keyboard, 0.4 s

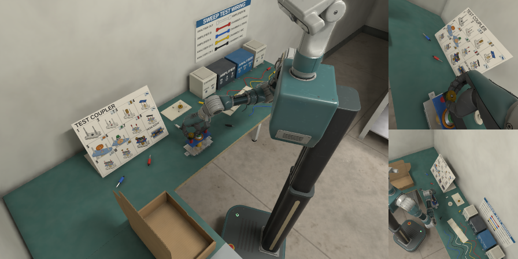R -13 982 899, 0 100 -1, -99 0 17, 20, tips 15 28 124, 24 63 125, 6 63 125, -10 42 56, -22 41 51. Base. Camera 1113, 0 72 69, 100 0 0

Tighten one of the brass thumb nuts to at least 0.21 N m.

> r1 e46 x15
